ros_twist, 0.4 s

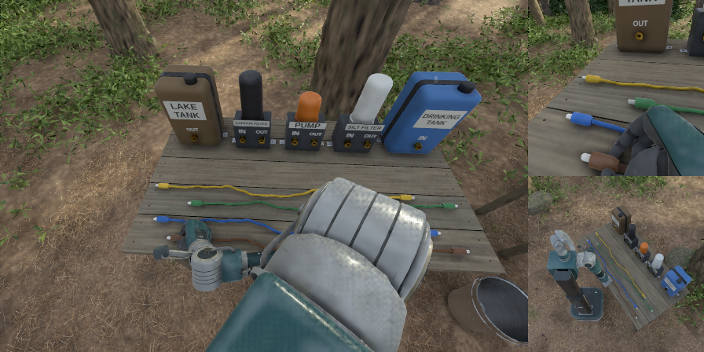R 422 -69 815, 53 35 -77, 56 -83 1, 5, tips 15 33 123, 16 61 124, 6 44 64, -10 41 58, -22 41 52. Base. Head -53 56. Camera 94 -60 1460, 34 -45 -83, -80 -60 0

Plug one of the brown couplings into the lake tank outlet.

twist: {linear: {x: 0.008, y: -0.008, z: 0.105}, angular: {x: 0.02, y: -0.01, z: -0.09}}
gripper: {position: 0.000}
thumb: {thumb_x: 0.000, thumb_y: 0.003, thumb_z: 0.000}
index: {index_x: 0.001, index_y: -0.003, index_z: 0.001}
middle: {middle_x: 0.000, middle_y: 0.003, middle_z: -0.001}
ring: {ring_x: 0.000, ring_y: 0.002, ring_z: -0.002}
little: {little_x: 0.000, little_y: 0.000, little_z: 0.000}
cmd_vel: {linear: {x: 0.000, y: 0.000}, angular: {z: 0.000}}
head: {pan: 0.00, tilt: 0.00}
